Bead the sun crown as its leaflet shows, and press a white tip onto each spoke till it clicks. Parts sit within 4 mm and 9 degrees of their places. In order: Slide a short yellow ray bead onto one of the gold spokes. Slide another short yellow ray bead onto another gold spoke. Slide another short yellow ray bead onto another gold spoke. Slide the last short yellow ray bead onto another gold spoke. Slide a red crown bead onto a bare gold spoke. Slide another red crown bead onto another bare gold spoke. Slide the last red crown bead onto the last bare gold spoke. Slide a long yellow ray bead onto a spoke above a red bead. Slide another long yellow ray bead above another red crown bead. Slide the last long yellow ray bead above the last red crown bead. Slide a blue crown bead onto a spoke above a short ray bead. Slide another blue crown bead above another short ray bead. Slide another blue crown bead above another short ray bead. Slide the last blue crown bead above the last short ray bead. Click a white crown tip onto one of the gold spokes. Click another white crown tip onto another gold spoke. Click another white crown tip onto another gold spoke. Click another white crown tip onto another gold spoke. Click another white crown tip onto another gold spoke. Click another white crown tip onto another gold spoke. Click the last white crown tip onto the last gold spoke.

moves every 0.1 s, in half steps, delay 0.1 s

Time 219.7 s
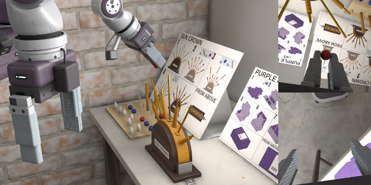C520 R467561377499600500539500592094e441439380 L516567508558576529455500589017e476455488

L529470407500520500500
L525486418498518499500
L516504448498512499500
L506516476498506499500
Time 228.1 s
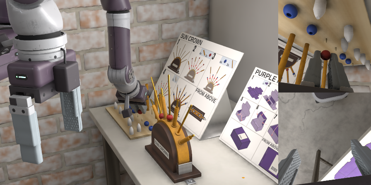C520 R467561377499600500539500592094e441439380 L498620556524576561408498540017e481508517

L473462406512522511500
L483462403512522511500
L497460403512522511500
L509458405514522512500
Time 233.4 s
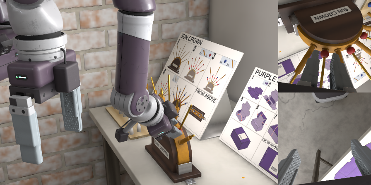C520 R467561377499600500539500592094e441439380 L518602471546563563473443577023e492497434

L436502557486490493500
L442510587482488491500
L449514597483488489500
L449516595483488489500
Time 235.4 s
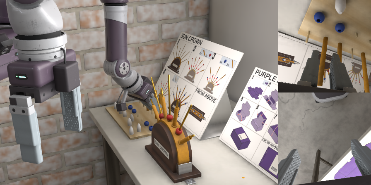C520 R467561377499600500539500592094e441439380 L512618551549577542435500576023e479505522

hold
hold
hold
L504508505
L511518510501498498500
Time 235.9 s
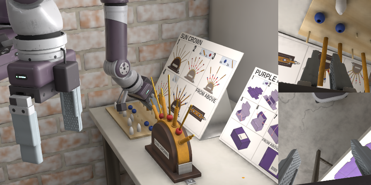C520 R467561377499600500539500592094e441439380 L513619551549577542435500576023e480506522

L514524512
L516524513
L512518511
L507512508
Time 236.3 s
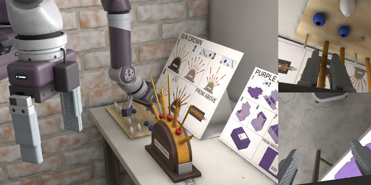C520 R467561377499600500539500592094e441439380 L516624554549576543434500575023e480512522

L503506504
L500502500
hold
hold
L498498499500500500485
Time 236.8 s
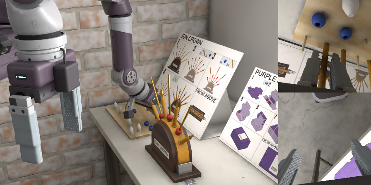C520 R467561377499600500539500592094e441439380 L517625555549576543434500575023e481514522

hold
hold
hold
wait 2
L498486499
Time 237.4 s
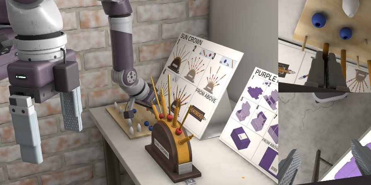C520 R467561377499600500539500592094e441439380 L517625555549576543434500575010e481514522

L498472499
L498458499
L496448498
L495440497
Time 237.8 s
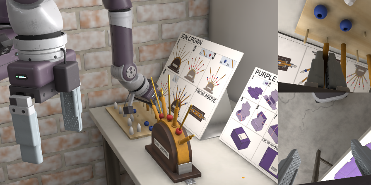C520 R467561377499600500539500592094e441439380 L517619554549576543434500575010e481506522

L490434493498502499500
L478428477495504497500
L470422462489508494500
L473424456481512488500
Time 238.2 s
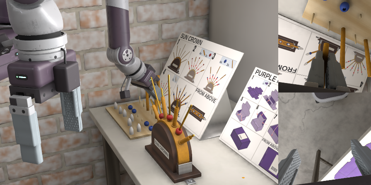C520 R467561377499600500539500592094e441439380 L513604551551577540436503576010e477490522

L482432461474516484500
L487438464473518483500
L490440463473520483500
L490440463471520482500
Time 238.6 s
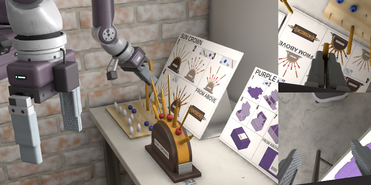C520 R467561377499600500539500592094e441439380 L510590543562576520446523581010e468477525

L488438462471520482500
L488436462472520481500
L488438462474518481500
L488450458474518484500
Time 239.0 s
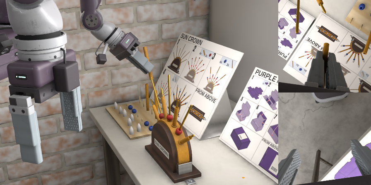C520 R467561377499600500539500592094e441439380 L507577535572569496461544581010e460468529

L494466456475516487500
L498490465484510492500
L501508476494506494500
L501508485
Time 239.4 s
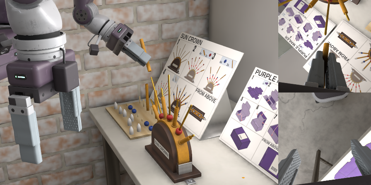C520 R467561377499600500539500592094e441439380 L506572527576563481472557577010e458469531

hold
L498498499
hold
hold
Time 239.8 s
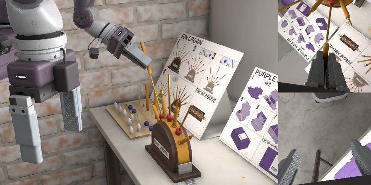C520 R467561377499600500539500592094e441439380 L506573526576562480473558577010e458470531

hold
L501498498
hold
hold
hold
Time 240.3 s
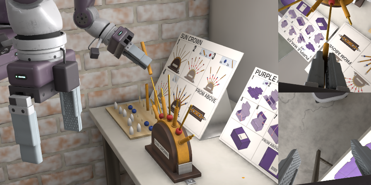C520 R467561377499600500539500592094e441439380 L507573526576562480473558577010e459470531

L498502495
L498508490497500501500
L498510490
L501512489
L503514486
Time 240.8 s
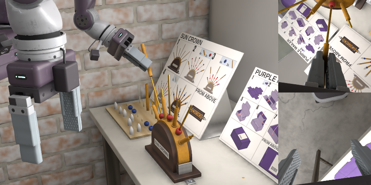C520 R467561377499600500539500592094e441439380 L507575525576562479473559576010e460472531

L502520483
L505528478
L508534472
L510540469
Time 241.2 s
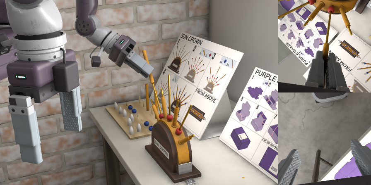C520 R467561377499600500539500592094e441439380 L508581521576562479473559576010e463478531

L511546467
L510548464
L509546466
L509540471
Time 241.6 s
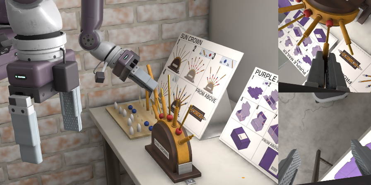C520 R467561377499600500539500592094e441439380 L511590515576562479473559576010e468486530

L506532476
L501520485
L498510490502500501508
L498504495
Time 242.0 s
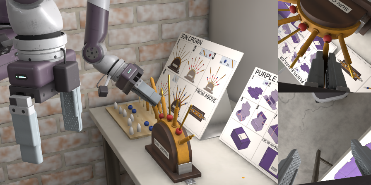C520 R467561377499600500539500592094e441439380 L513597510576562479473559576010e472494528

hold
hold
hold
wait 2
L486494497
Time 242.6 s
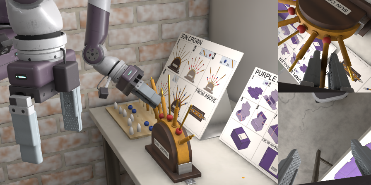C520 R467561377499600500539500592094e441439380 L513598509575562479473558577018e473494528

L469490495
L446482492
L432480496502498501503
L447496524511490506500
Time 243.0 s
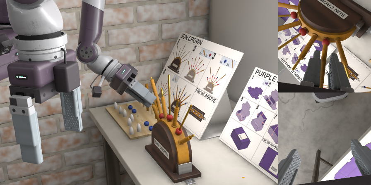C520 R467561377499600500539500592094e441439380 L504596508575562480473558577018e464492532

L470516557519482512500
L491528572523478517500
L502532578524476519500
L508532579525476518500
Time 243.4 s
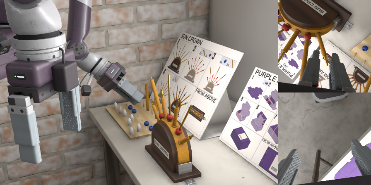C520 R467561377499600500539500592094e441439380 L499599521571570498458545579021e462492531

L510530580526476519500
L512526581526474519500
L512524579526474519500
L514526580525476520500
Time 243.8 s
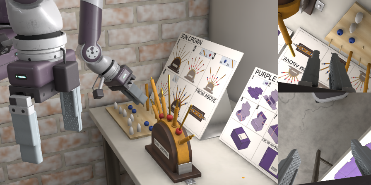C520 R467561377499600500539500592094e441439380 L502606538560576523440524576021e470494528

L515526578524476519500
L521532577523478517500
L523538569520482513500
L520534547512488507500
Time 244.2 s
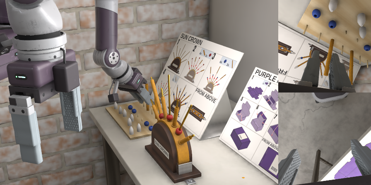C520 R467561377499600500539500592094e441439380 L506613554545577544427505568021e477502525

L514524525505494503500
L506510510
hold
hold
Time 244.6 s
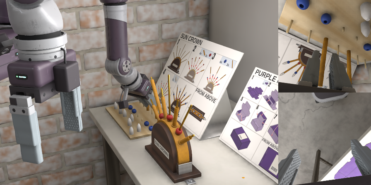C520 R467561377499600500539500592094e441439380 L509618560542577548424501565021e478506524

hold
L505508507
L510518515
L512522515
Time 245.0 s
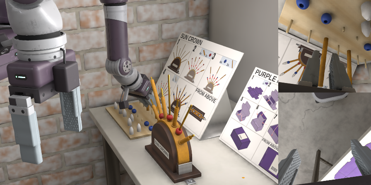C520 R467561377499600500539500592094e441439380 L510619561542577549424500565021e479508525

L512522515
L510518512
L505514507
L504506505
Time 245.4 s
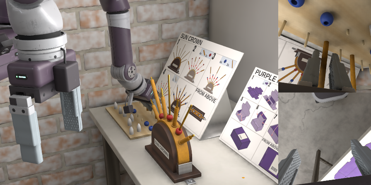C520 R467561377499600500539500592094e441439380 L513624564542577549424500565021e479513525

L501502503
hold
L498498499
L498498499503500499487
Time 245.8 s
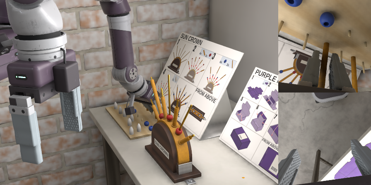C520 R467561377499600500539500592094e441439380 L513625565542577549424500565021e479514525

hold
L498498499500500500500
hold
hold
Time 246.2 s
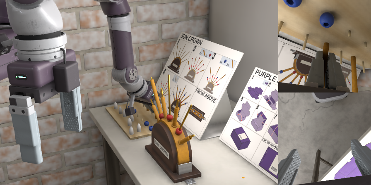C520 R467561377499600500539500592094e441439380 L513625565542576549424500565010e479514525

L498496499500500500497
L498496499500500500505
hold
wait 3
L496486498
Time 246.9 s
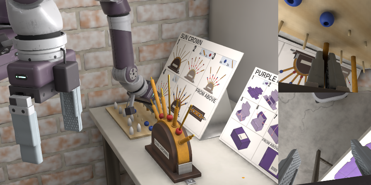C520 R467561377499600500539500592094e441439380 L513625565542576549424500565010e479514525

L497472496
L497458496
L496446498
L494438494
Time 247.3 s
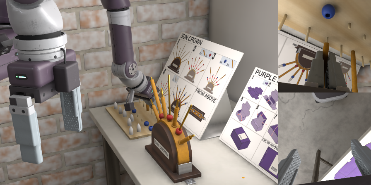C520 R467561377499600500539500592094e441439380 L513619564542576549424500565010e479506525

L490432488
L486426470500502500500
L484420449500508500500
L493416437500512500500
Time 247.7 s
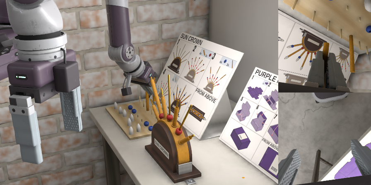C520 R467561377499600500539500592094e441439380 L511604559543576549425500566010e478490522

L503416431498516499500
L512420427498520499500
L513426423500520500500
L514430419501520498500
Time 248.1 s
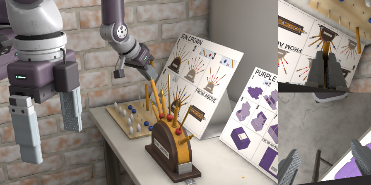C520 R467561377499600500539500592094e441439380 L511586544548576543433500575010e478472512

L514434414499520497500
L516438411498520499500
L515442408500520500500
L514446405500522500500
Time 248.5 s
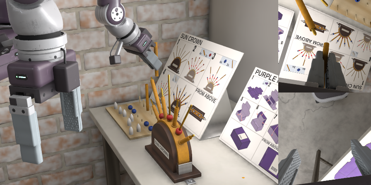C520 R467561377499600500539500592094e441439380 L514574528553576537443500582010e477462503

L515450404498522499500
L516450402498520499500
L516452402498520499500
L515464408498520499500
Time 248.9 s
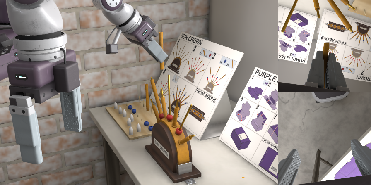C520 R467561377499600500539500592094e441439380 L517562505559576528457500590010e474449484

L512480418498518499500
L508500446500512500500
L502516474
L499516493
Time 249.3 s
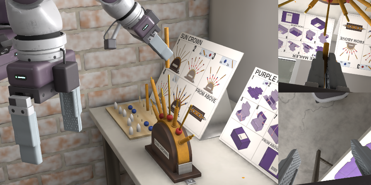C520 R467561377499600500539500592094e441439380 L519559490561576522466500594010e475448476

hold
hold
hold
hold
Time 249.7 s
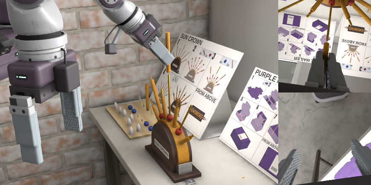C520 R467561377499600500539500592094e441439380 L519561490561576521466500594010e475449476

hold
L500502500
L500506500497500501500
L499510502
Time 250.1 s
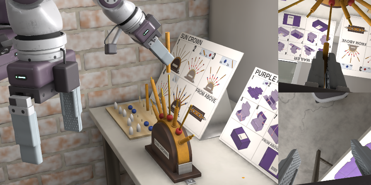C520 R467561377499600500539500592094e441439380 L520561490561576521466500594010e476450477

L497512501
L498518499
L496524498
L498534499
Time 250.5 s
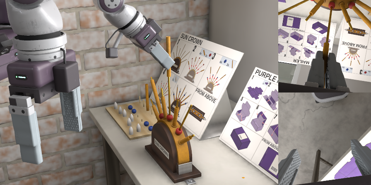C520 R467561377499600500539500592094e441439380 L520565490561577521466501594010e479454477

L498544499
L498552499
L496556498
L498558499
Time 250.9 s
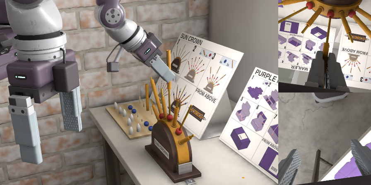C520 R467561377499600500539500592094e441439380 L520576490561577521466501594010e486465478

L496558498
L496550498
L496540498
L496524498
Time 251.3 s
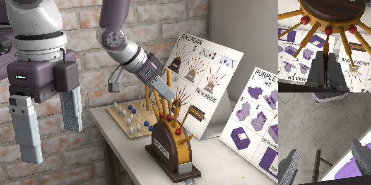C520 R467561377499600500539500592094e441439380 L520588490561577521466501594010e491477479

L496514498500502500510
L496506498500502500508
L498500499500500500500
L498496499
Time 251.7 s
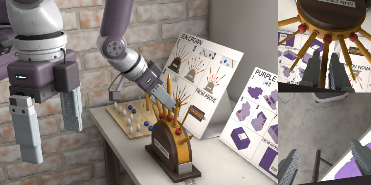C520 R467561377499600500539500592094e441439380 L520591490561577520467501594018e492479479

hold
hold
hold
hold
Re499500502 L488494496e505498498
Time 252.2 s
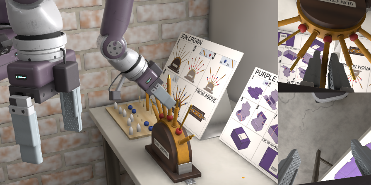C520 R467561377499600500539500592094e441439380 L520591490561577521467501594018e492479479

L475490491
L454482485
L439478483500498500500
L437488512500492500500
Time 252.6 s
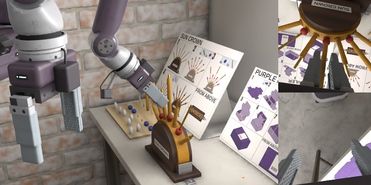C520 R467561377499600500539500592094e441439380 L513589488561577521467501594018e492478478

L447506549500486500503
L461520579500482500500
L469526592500480500500
L474528597500478500500
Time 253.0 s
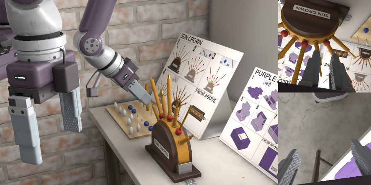C520 R467561377499600500539500592094e441439380 L503591503558577528455501589021e487482494

L475528598502478501500
L478526597502478501500
L483526597500478500500
L487526597500478500500
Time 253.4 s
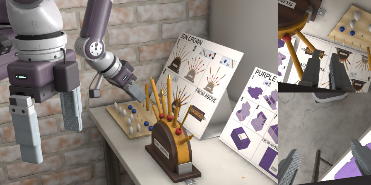C520 R467561377499600500539500592094e441439380 L499598524553577537442501581021e478487512

L490526601502476501500
L495526599502478501500
L499526597502478501500
L500524598502478501500
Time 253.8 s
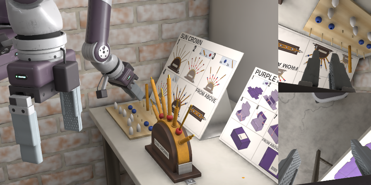C520 R467561377499600500539500592094e441439380 L498604546546576545429501571021e473492522

L502524598502478501500
L503524597500478500500
L504526595499478502500
L510532584501482503500
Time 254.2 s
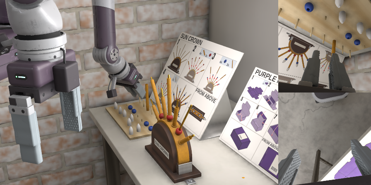C520 R467561377499600500539500592094e441439380 L499610568538577552419501559021e471499529

L512536567502488501500
L512528542
L509518521500498500500
L505508507
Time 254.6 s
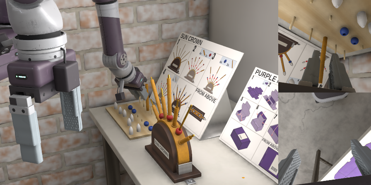C520 R467561377499600500539500592094e441439380 L502617579535577554416500554021e471507531

hold
L501496498
hold
hold
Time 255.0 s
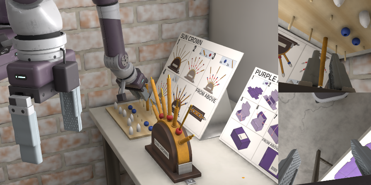C520 R467561377499600500539500592094e441439380 L502617579535577554416500554021e471508531

hold
L503510506
L509520514501498498500
L511524517
L509524516
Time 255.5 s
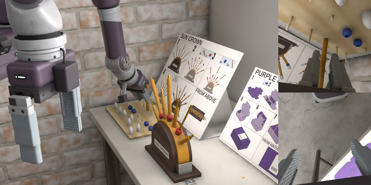C520 R467561377499600500539500592094e441439380 L504621581535576554416500553021e472513531

L507518513
L506512510
L504506505
L500502500
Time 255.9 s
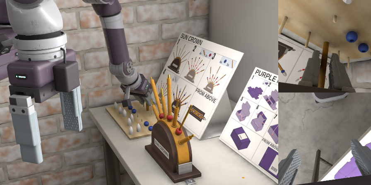C520 R467561377499600500539500592094e441439380 L506625584535576554415500553021e472517531

L498500499
hold
hold
L498496499500500500487
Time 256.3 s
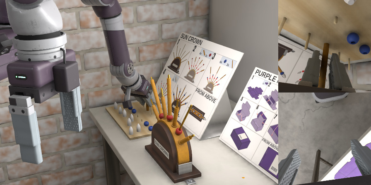C520 R467561377499600500539500592094e441439380 L506625584535576555415500553021e472518531

hold
L498498499
hold
hold
